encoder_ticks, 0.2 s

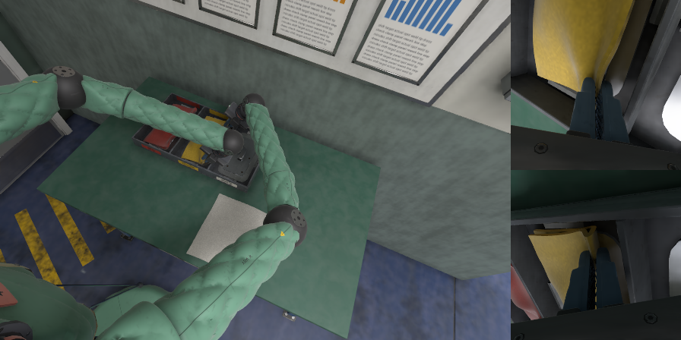R joints 58 22 -66 65 86 -68 30, 939 -40 840, -1 53 -85, 1 -85 -53, 4. L joints 72 10 -101 82 66 -105 77, 743 -43 840, -1 53 -85, 1 -85 -53, 4. Torso joints 794. Base. Camera 267 -377 1735, 50 13 -86, 40 -91 10
2703,2304,1301,2782,3021,1273,2384,4,2869,2166,899,2984,2800,854,2919,4,794,0,0,2048

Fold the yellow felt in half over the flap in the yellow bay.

2701,2304,1303,2783,3023,1276,2382,1,2871,2165,895,2982,2803,857,2921,1,795,0,0,2048
